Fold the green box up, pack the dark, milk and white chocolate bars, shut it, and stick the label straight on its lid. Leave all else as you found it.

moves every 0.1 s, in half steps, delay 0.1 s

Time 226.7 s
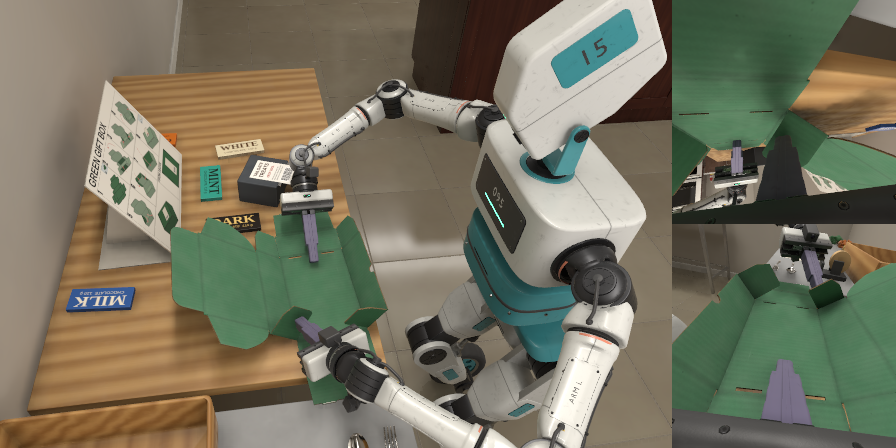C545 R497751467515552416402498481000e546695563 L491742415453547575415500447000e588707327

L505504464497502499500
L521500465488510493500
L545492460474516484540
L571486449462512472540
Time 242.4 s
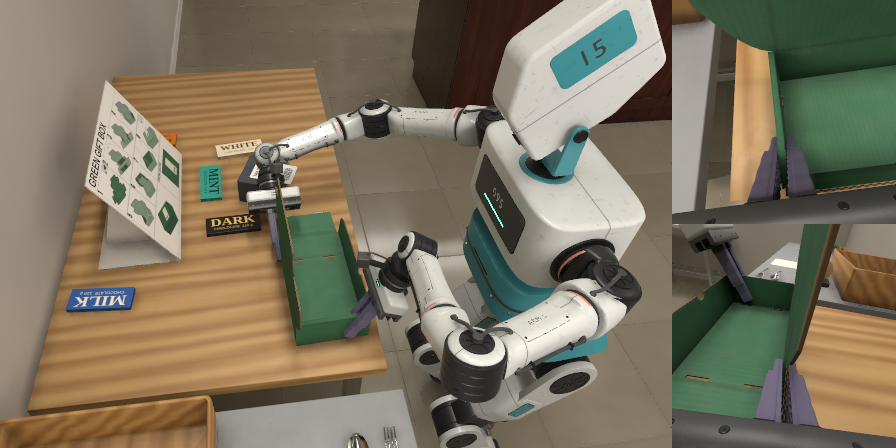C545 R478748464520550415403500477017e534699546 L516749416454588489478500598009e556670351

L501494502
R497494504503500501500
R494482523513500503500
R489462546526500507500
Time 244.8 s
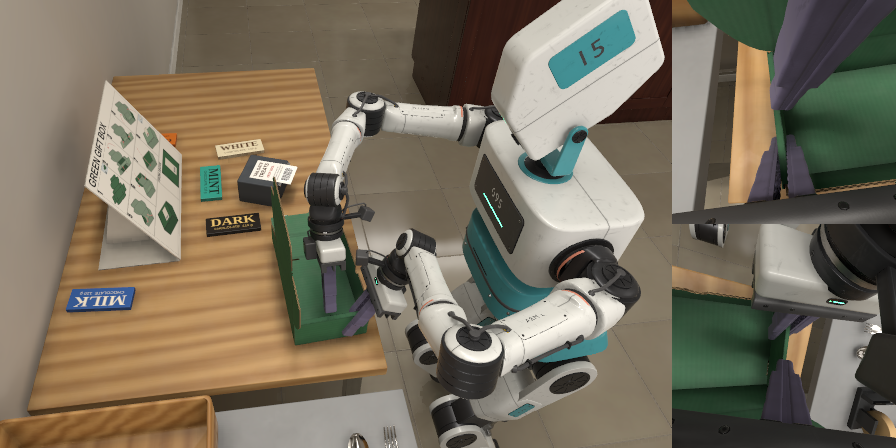C545 R507730415508594467521466408000e523672509 L515748416454588488477501597009e555669352

R498500501
hold
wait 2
L502498499
hold
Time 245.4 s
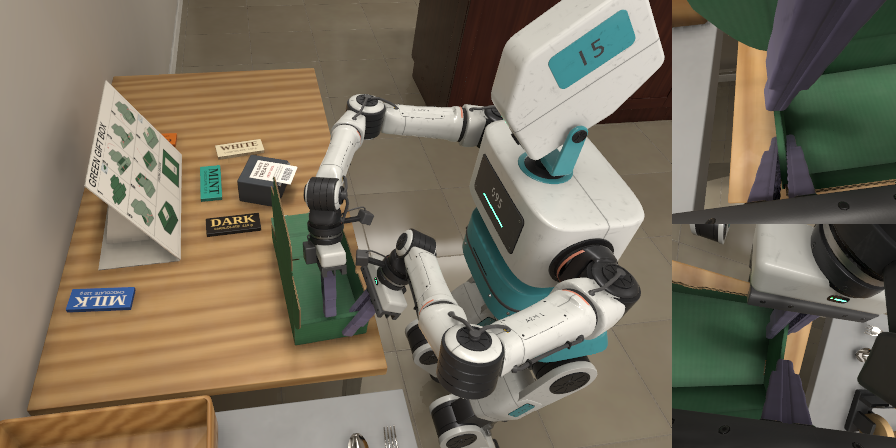C545 R506731414507594467522466409000e523672508 L516748416454588489477501597009e555669352

hold
hold
R500512500
R500526500
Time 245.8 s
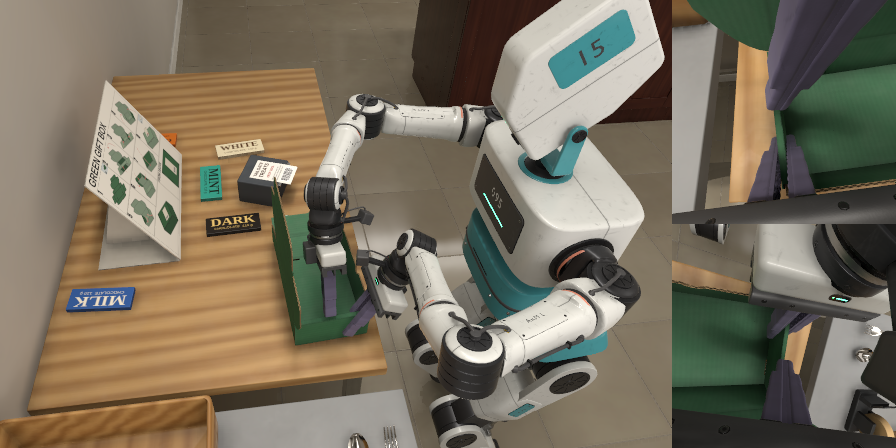C545 R506731414507594467522466409000e523672508 L516748416454588489477501597009e555669352

R498536501 L500500500
R498538501 L501502497
R498542501 L500496496
R497548504 L501496497500500500510
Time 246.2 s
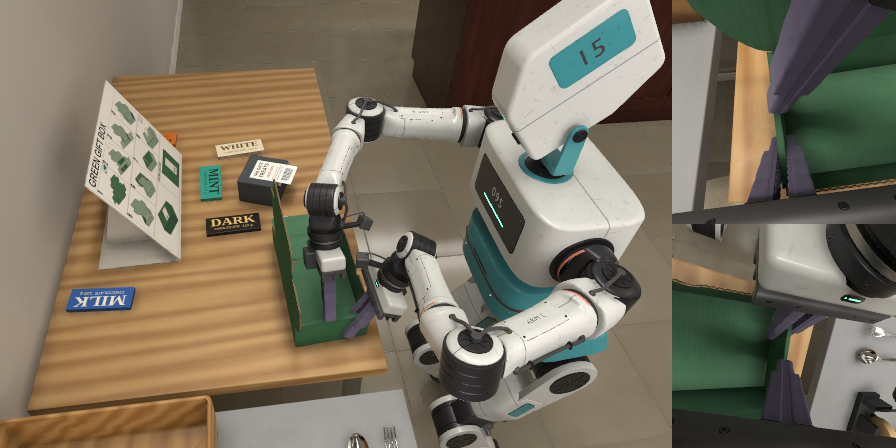C545 R506735414508593465522464409000e523675509 L516749416455589489477500597009e556670351

L501498497498500501505
R496550506
hold
hold
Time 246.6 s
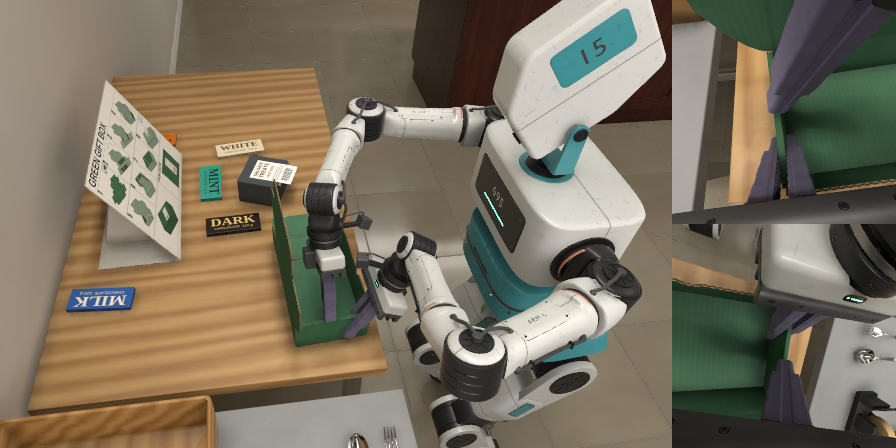C545 R506735414508593464522463410000e523676509 L516749416455588489477500597009e556670351

hold
hold
hold
R497548504 L498500496500500500500
hold
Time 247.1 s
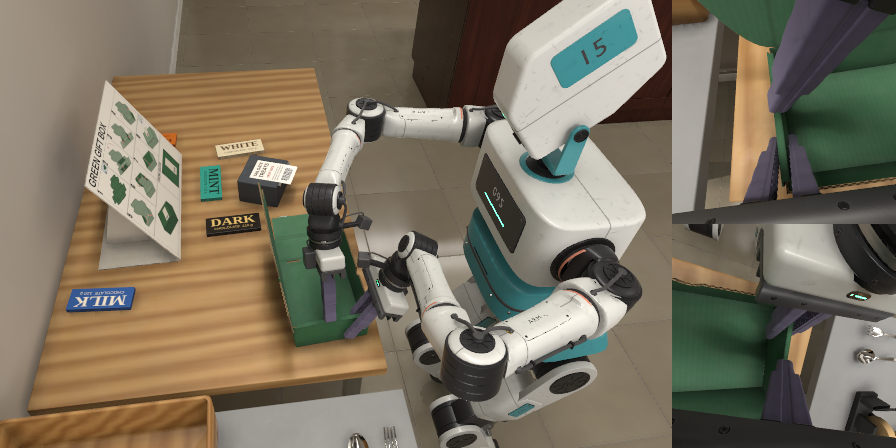C545 R507735414508593464522463410000e523676509 L516749416454588489477500597014e556670351

hold
hold
L496502497500500500486
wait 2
R496550506
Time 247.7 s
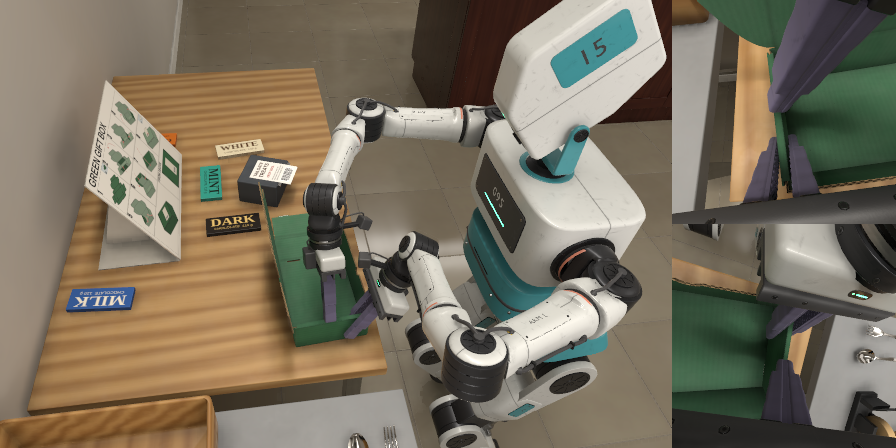C545 R507735413508593464522463410000e522676509 L516749416454588489477500597014e556670351

hold
hold
hold
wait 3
L496502497499498498510
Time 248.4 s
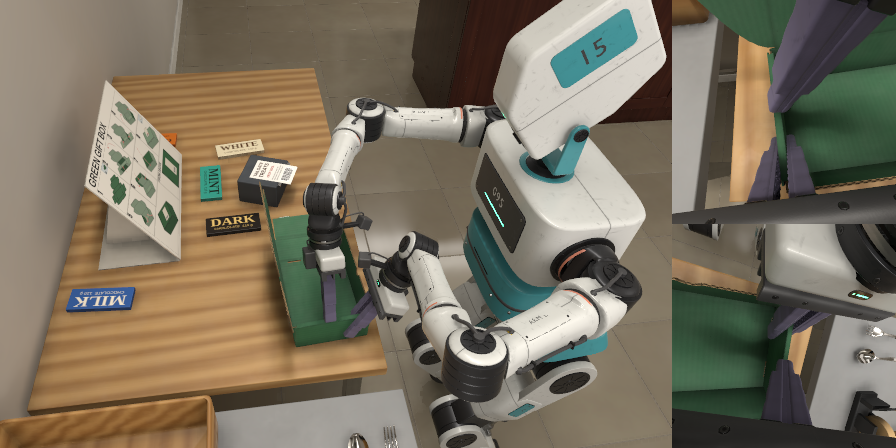C545 R506735414508593464522463410000e523676509 L516749416454588489477500597009e556670351

L496502497499498498504
hold
hold
hold
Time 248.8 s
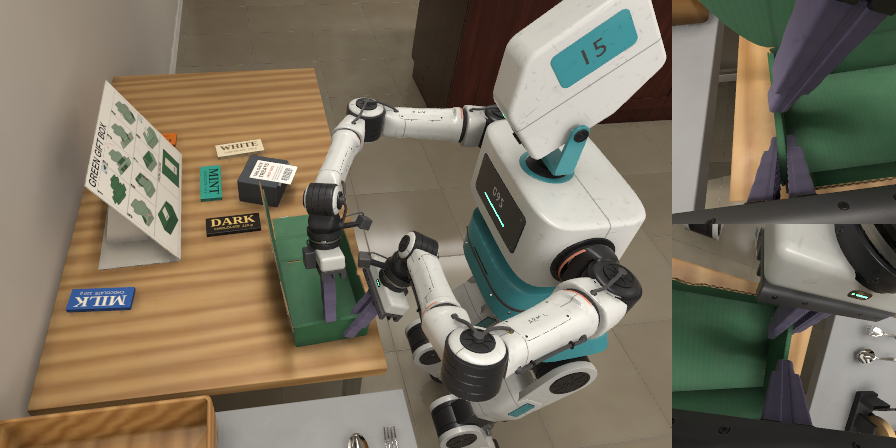C545 R506735414508593464522463410000e522676509 L516749416454588489477500597017e556670351

R497548504
hold
hold
hold
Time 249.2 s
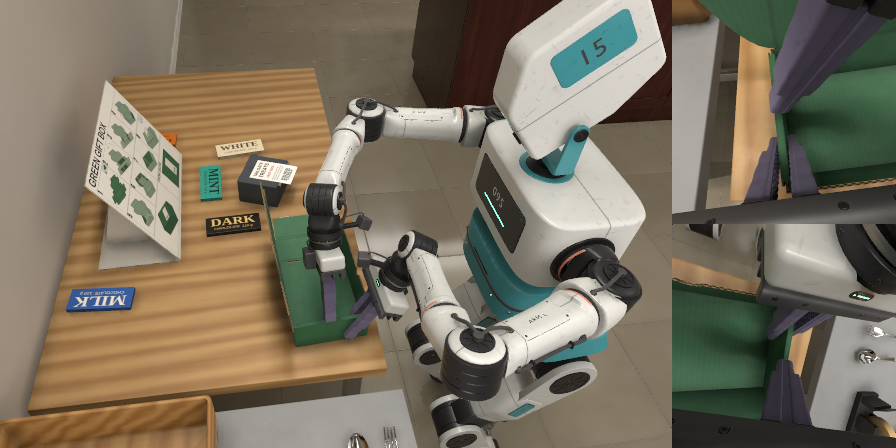C545 R506735414508593464522463410000e522676509 L516749416454588489477501597013e556670351

hold
hold
hold
L496506497
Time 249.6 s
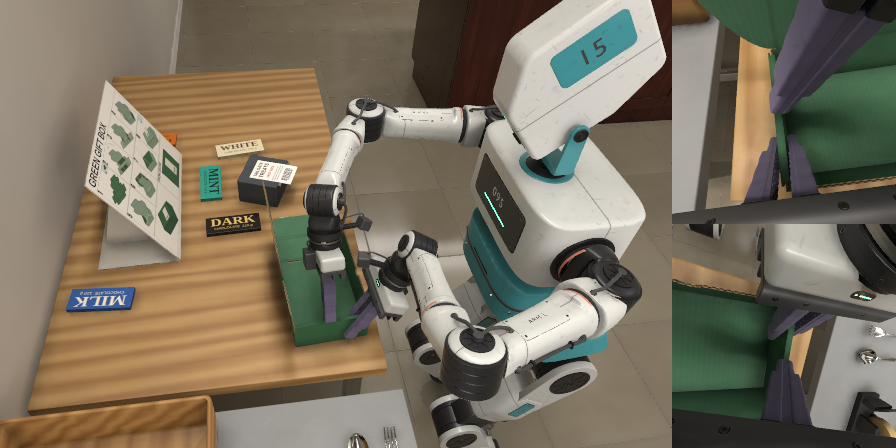C545 R506735414508593464522463410000e522676509 L516749415454588489477501597013e556670351

L495506498
hold
hold
hold
R497530504 L496500502500500500487
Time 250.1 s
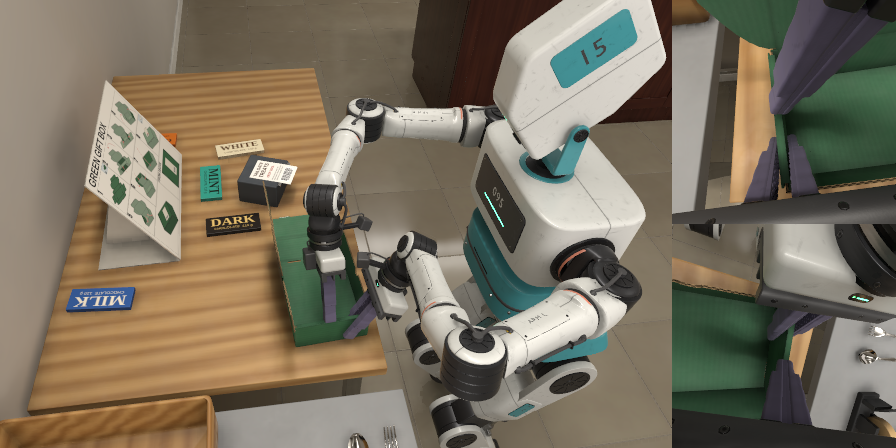C545 R506735414508593464522463410000e522676509 L516749415454588489477501597013e556670351

R497518504 L496496504
R498504505
R496490511
R492470538
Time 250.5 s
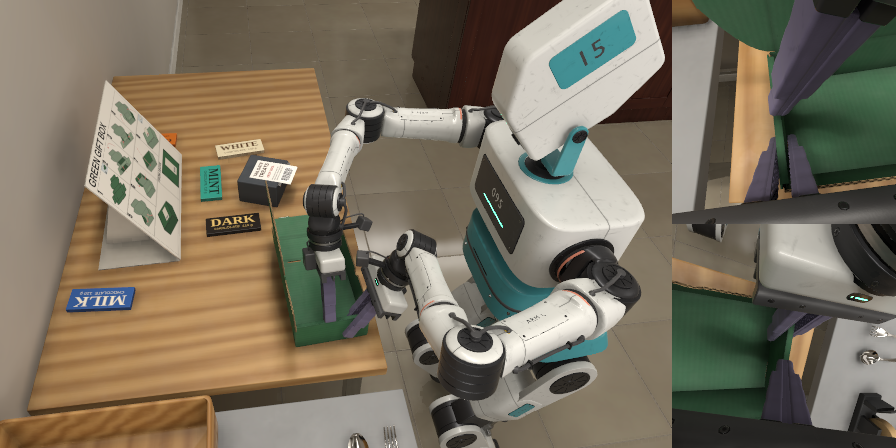C545 R506735414508594466522465409000e522675509 L516749416454588488477501597013e555669352

R484456571500502500500e504472563 L501500497
R474460596495514498500 L503500483
R467468605492530497500 L504502467
R466480597487552491500 L502502450500498500500
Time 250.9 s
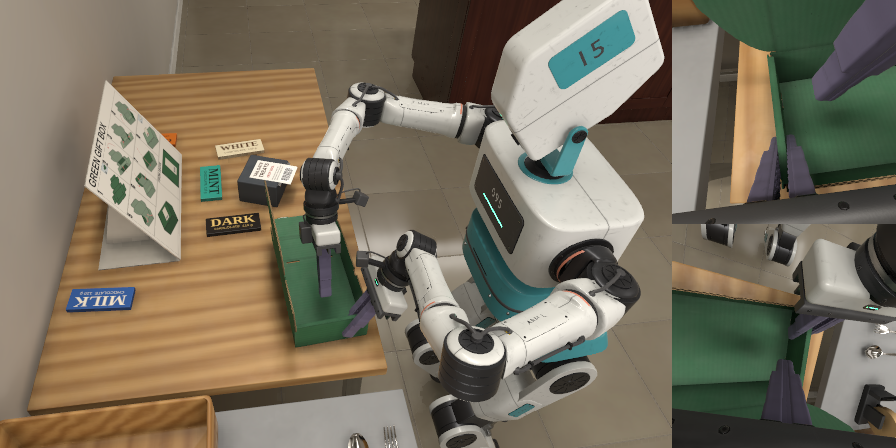C545 R503728428506593465518464408000e524671522 L516748415454588489477500597009e556669350

R461490584482570487500 L498502441500496500500
R459504579487576473500 L486504453500494500500
R459514579489574461500 L477508471500494500500
R457520579490570453500 L482512487
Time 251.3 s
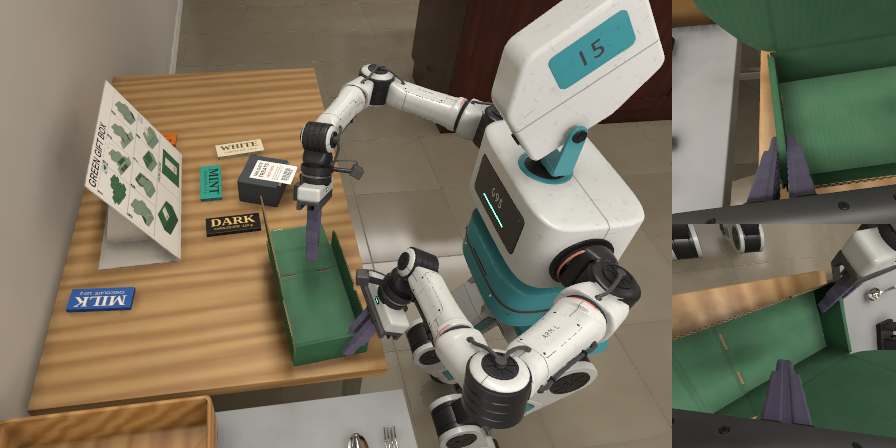C545 R495725448497589454469455416000e531673545 L515748404454588488475500597009e563670341

R459522579491568451500e520514535 L494514496
R458522577492568448500e519510529
R455524576493568450500
R441528570490568453500
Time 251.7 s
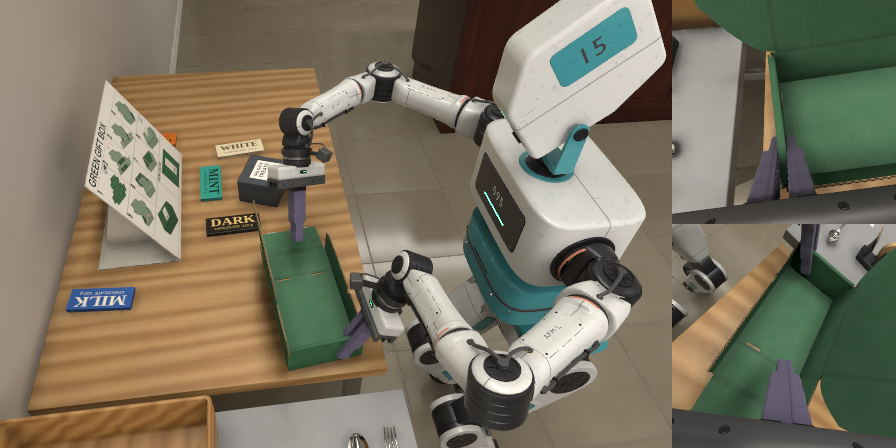C545 R485729465503585448418472450000e536677554 L512749402455588488473500596009e563669341

R425532555489566459500
R407542528487554473500
R395546496484540490500
R400548465477530498500
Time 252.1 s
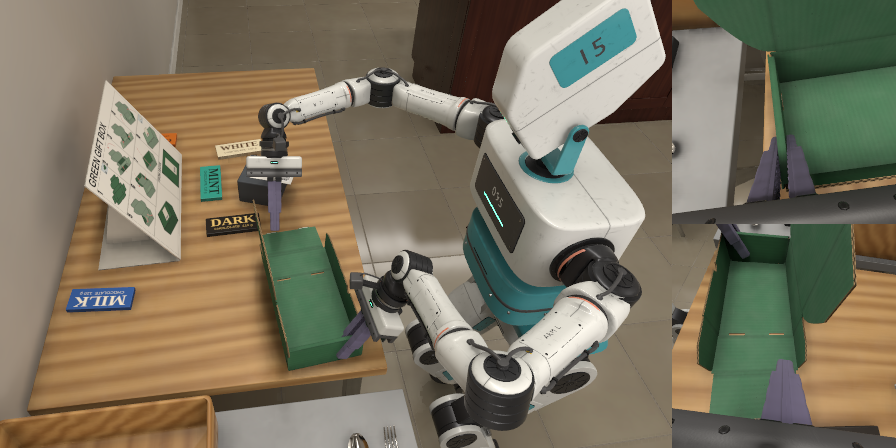C545 R470736477501579438400498496000e535682553 L512749402455588488473500596009e563670341

R420544442470522502500
R469536424458510505500
R517524422451498509500
R557512461464492509500
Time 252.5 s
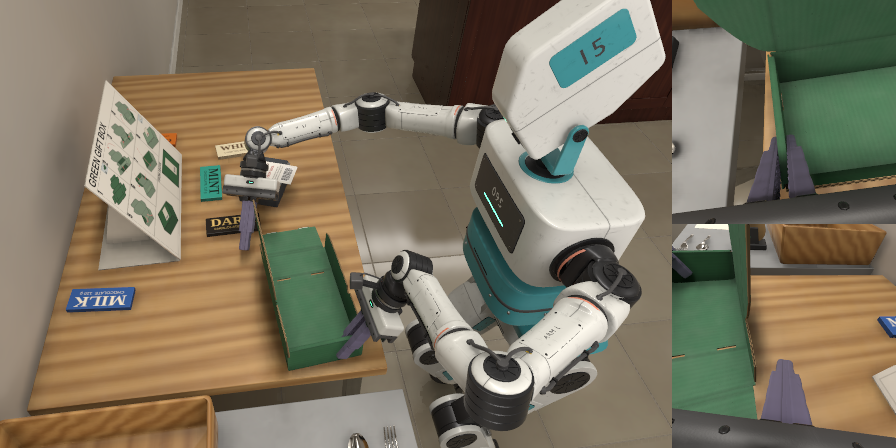C545 R454745467491562422401502513000e531694542 L512749402455588488473500596009e563670341

R579502501482492504500e547520573
R588496506492494502500e552498579
R589498485
R573500453
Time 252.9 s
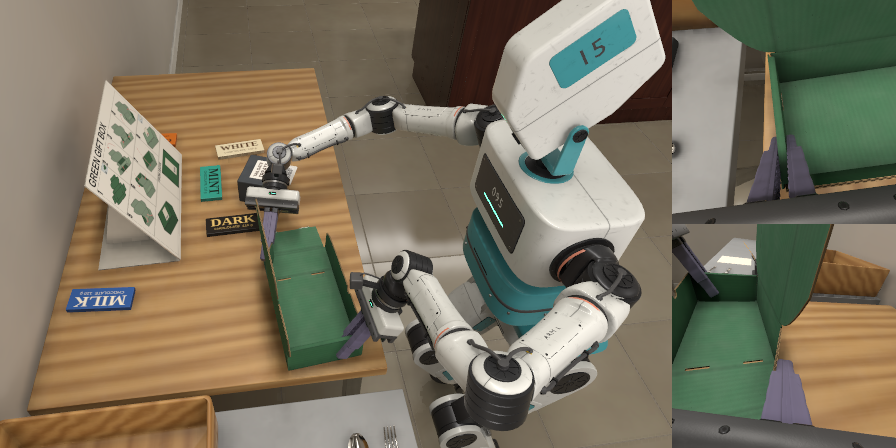C545 R469746463492547412400500509000e540701555 L512749402455588488474500597009e563670341

R550500430500498500500
R519502426
R495502436 L499516498499496498500
R484502454
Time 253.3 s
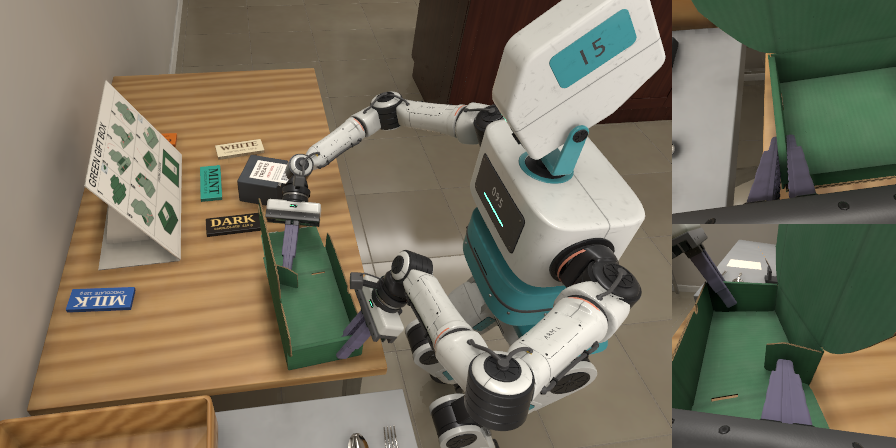C545 R480746450493547412400500508000e542701557 L512749402454588488473500596009e563670341

R486502476
R498500505
R512500530
R511500555
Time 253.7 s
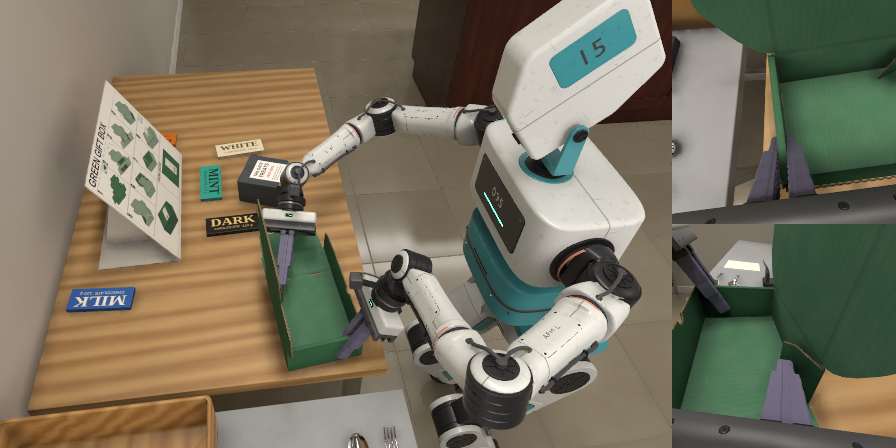C545 R479746445494547412400500507000e539701553 L512749402455588487473500596009e563670341

R504500572502498499500
R503498583512490501500
R511496590525482501500
R531492594537472502500
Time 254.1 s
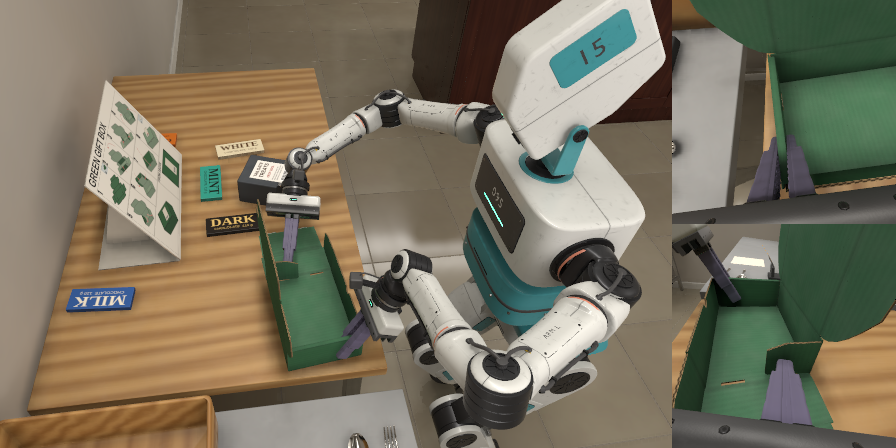C545 R481746460496550413400499505000e544699561 L512749402455588487473500596009e563670341

R552494597546466502500e506442521
R572498587539470503500e520452530
R586504571528476502500e538466541
R598512545513482500500
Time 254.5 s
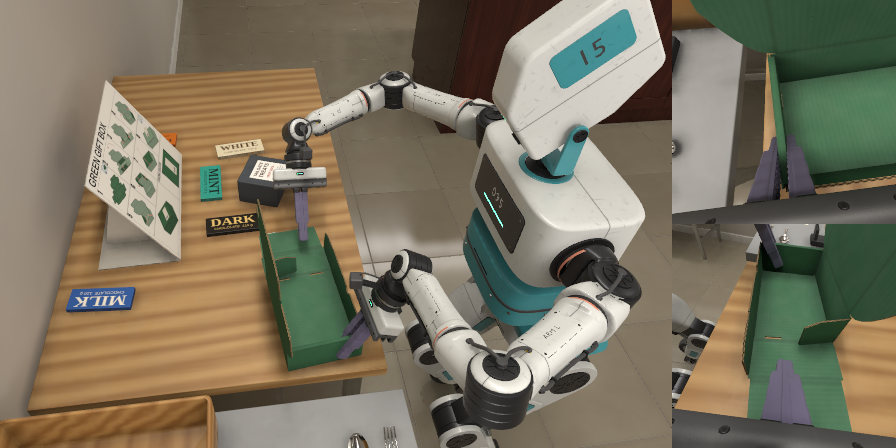C545 R492744480511572432401498483000e547688567 L512749402455588487473500596009e563670341

R598512518501486497500
R578512486488492495500
R549508460481494494500
R515506450486484494500
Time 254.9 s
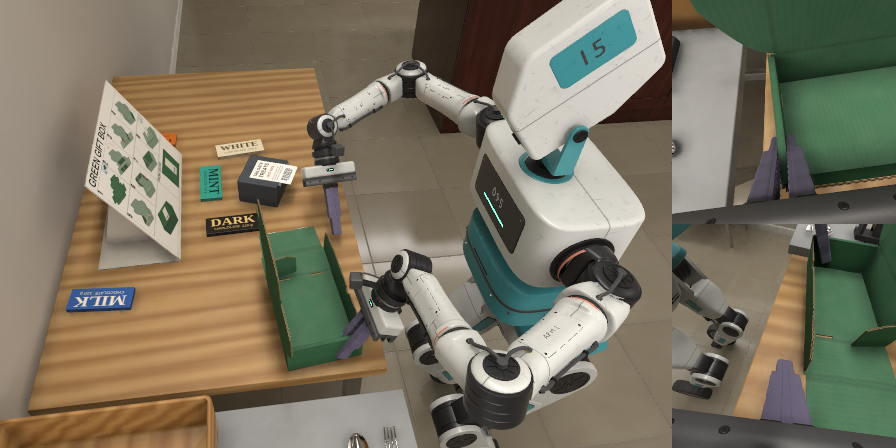C545 R512746485517574435404499473000e558686575 L512749402455588487473500596009e563670341

R486504453491472495500
R451502464494476496500
R427500469496486497500
R429498455500494500500
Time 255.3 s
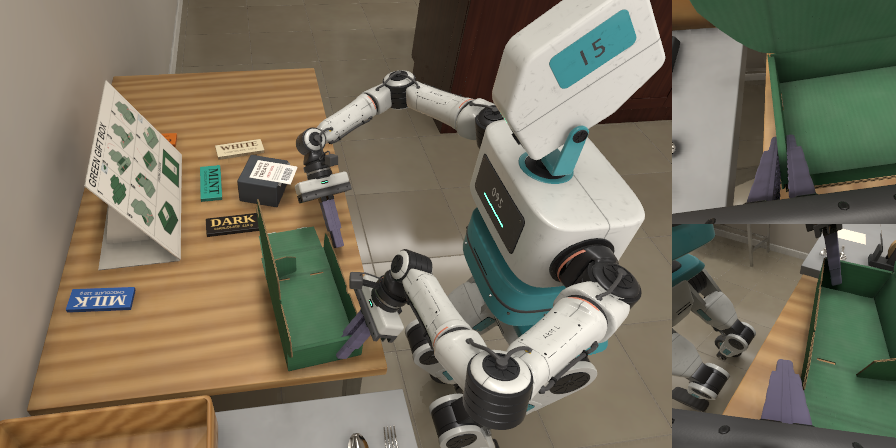C545 R510747475530567432409500459000e548691567 L512749402455588487473500596009e563670341

R446496435
R476498420e460500446
R502500419e475496463
R524500437
